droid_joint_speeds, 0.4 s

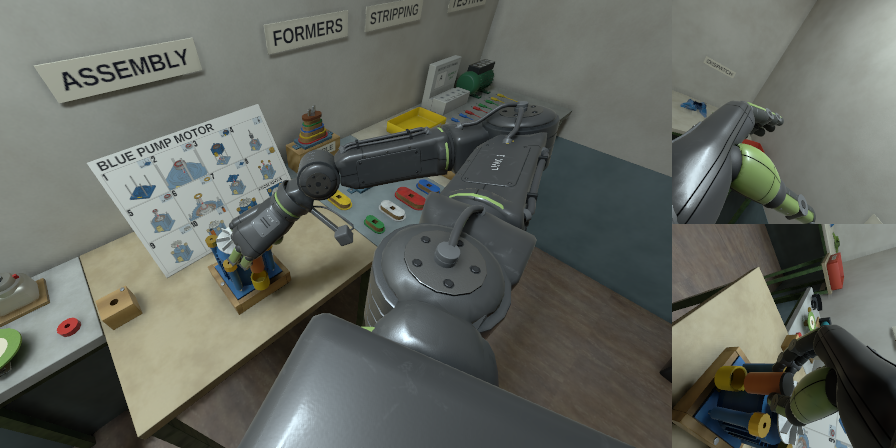R joints 91 104 -105 132 93 -34 -61, 355 -333 979, 48 -15 -86, 30 95 1, 20, tips 15 28 124, 24 64 125, 7 63 125, -10 43 56, -22 42 51. L joints 14 109 25 137 43 -72 151, 433 335 1411, 95 -26 -16, -30 -91 -29, 96, tips 15 12 123, 21 -106 124, 4 -106 125, -13 -107 122, -28 -104 102. Torso joints 460. Base. Head -65 45. Camera 55 -74 1431, 30 -64 -71, -91 -43 0

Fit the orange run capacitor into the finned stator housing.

[-0.03, -0.02, -0.04, -0.01, -0.04, 0.06, 0.00, 0.94, 0.000, 0.000, 0.000, 0.000, 0.000, 0.000, 0.000, 0.000, 0.000, 0.000, 0.000, 0.000, 0.000, 0.000, 0.000, 0.00, 0.00, 0.00, 0.00, 0.00, 0.00, 0.00, 0.00, 0.000, 0.000, 0.000, 0.000, 0.000, 0.000, 0.000, 0.000, 0.000, 0.000, 0.000, 0.000, 0.000, 0.000, 0.000, 0.000, 0.000, 0.000, 0.000, 0.00, 0.00]
